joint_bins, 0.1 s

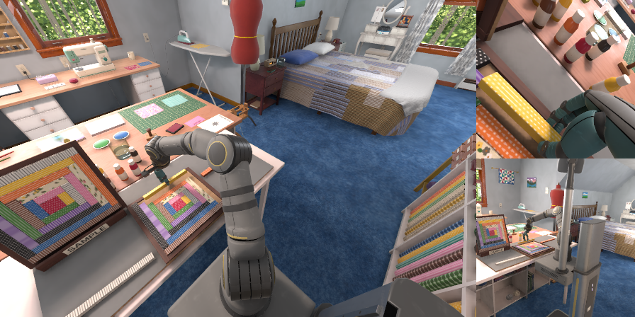R joints 42 46 51 88 -45 48 21, 553 -38 60, -32 -1 -95, 95 0 -32, 18, tips 13 23 104, 20 54 106, 5 54 105. Torso joints 554. Base. Camera -4 99 670, 49 -52 -70, -73 -69 0

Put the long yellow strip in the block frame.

127 128 126 129 127 126 131 10 128 128 128 128 128 128 128 128 128 128 128 128 128
